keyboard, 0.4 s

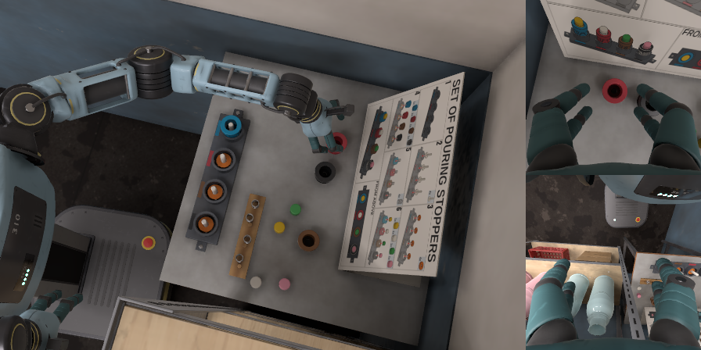R -350 947 -40, 0 100 0, 16 0 99, 112, tips 19 -66 131, 19 66 131, -19 66 131, -19 -66 131. L 152 1207 402, 45 89 -6, -7 -4 -100, 61, tips 19 39 131, 19 -39 131, -19 -39 131, -19 39 131. Base. Camera 1295, -1 97 24, 100 1 0

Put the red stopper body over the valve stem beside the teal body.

L> d20 f14 s3 i1 q5 j2
